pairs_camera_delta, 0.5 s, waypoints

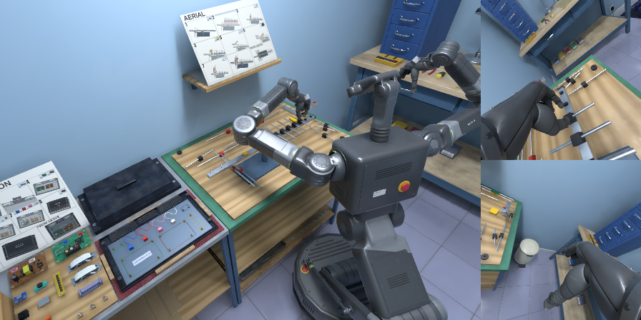R 752 -345 1259, 4 68 73, -19 -71 67, 96, tips 15 -12 123, 21 106 124, 4 106 125, -13 107 122, -28 104 102. L 310 -223 1393, 6 75 66, -78 45 -44, 10, tips 15 -29 124, 15 -65 125, 6 -43 71, -10 -41 60, -22 -40 55. Base. Camera 1739, -6 -75 -66

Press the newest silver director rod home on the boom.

R: position x=+0 y=+0 z=+0 thumb thumb_x=+0 thumb_y=+0 thumb_z=+0 index index_x=+0 index_y=+0 index_z=+0 ring ring_x=+0 ring_y=+0 ring_z=+0 little little_x=+0 little_y=+0 little_z=+0 | L: position x=+7 y=+3 z=+10 rotation rx=-0.4 ry=+0.3 rz=-0.4 grip=+1 thumb thumb_x=+0 thumb_y=+1 thumb_z=+0 index index_x=-1 index_y=+1 index_z=+0 middle middle_x=+0 middle_y=+0 middle_z=+3 ring ring_x=+0 ring_y=+1 ring_z=+5 little little_x=+0 little_y=+0 little_z=+5 | base forward=+0 left=+0 turn_left=+0.0
